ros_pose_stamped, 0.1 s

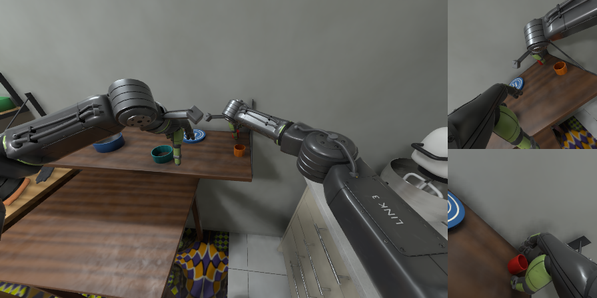R 746 -56 1098, 25 -17 -95, 96 -6 27, 53, tips 15 13 124, 24 81 126, 6 81 125, -10 40 66, -22 39 60. L 497 124 1178, 12 -3 -99, -98 14 -13, 96, tips 15 12 123, 23 -105 124, 6 -106 125, -10 -40 67, -22 -39 60. Base. Head 0 35. Camera 113 2 1445, 82 0 -58, 0 -100 0
right_pose: {position: {x: 0.7464, y: -0.0558, z: 1.0982}, orientation: {x: 0.727, y: 0.669, z: 0.038, w: 0.149}}
right_gripper: {position: 0.0530}
right_thumb: {thumb_x: 0.0150, thumb_y: 0.0128, thumb_z: 0.1242}
right_index: {index_x: 0.0235, index_y: 0.0809, index_z: 0.1255}
right_middle: {middle_x: 0.0061, middle_y: 0.0808, middle_z: 0.1251}
right_ring: {ring_x: -0.0098, ring_y: 0.0401, ring_z: 0.0661}
right_little: {little_x: -0.0216, little_y: 0.0391, little_z: 0.0596}
left_pose: {position: {x: 0.4966, y: 0.1242, z: 1.1782}, orientation: {x: -0.655, y: 0.753, z: -0.051, w: 0.038}}
left_gripper: {position: 0.0960}
left_thumb: {thumb_x: 0.0149, thumb_y: 0.0123, thumb_z: 0.1229}
left_index: {index_x: 0.0235, index_y: -0.1053, index_z: 0.1244}
left_middle: {middle_x: 0.0060, middle_y: -0.1060, middle_z: 0.1250}
left_ring: {ring_x: -0.0099, ring_y: -0.0396, ring_z: 0.0666}
left_little: {little_x: -0.0216, little_y: -0.0387, little_z: 0.0597}
base: {forward: 0.0000, left: 0.0000, turn_left: 0.000}
head: {pan: 0.001, tilt: 0.611}

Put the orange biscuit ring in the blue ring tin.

right_pose: {position: {x: 0.7463, y: -0.0557, z: 1.0980}, orientation: {x: 0.727, y: 0.669, z: 0.038, w: 0.149}}
right_gripper: {position: 0.0429}
right_thumb: {thumb_x: 0.0150, thumb_y: 0.0177, thumb_z: 0.1242}
right_index: {index_x: 0.0235, index_y: 0.0761, index_z: 0.1255}
right_middle: {middle_x: 0.0061, middle_y: 0.0760, middle_z: 0.1251}
right_ring: {ring_x: -0.0096, ring_y: 0.0402, ring_z: 0.0664}
right_little: {little_x: -0.0214, little_y: 0.0391, little_z: 0.0602}
left_pose: {position: {x: 0.4968, y: 0.1243, z: 1.1781}, orientation: {x: -0.655, y: 0.753, z: -0.051, w: 0.039}}
left_thumb: {thumb_x: 0.0149, thumb_y: 0.0126, thumb_z: 0.1237}
left_index: {index_x: 0.0236, index_y: -0.1056, index_z: 0.1247}
left_middle: {middle_x: 0.0061, middle_y: -0.1062, middle_z: 0.1254}
left_ring: {ring_x: -0.0099, ring_y: -0.0396, ring_z: 0.0664}
left_little: {little_x: -0.0215, little_y: -0.0387, little_z: 0.0597}
base: {forward: -0.0001, left: 0.0000, turn_left: 0.000}
head: {pan: 0.001, tilt: 0.613}
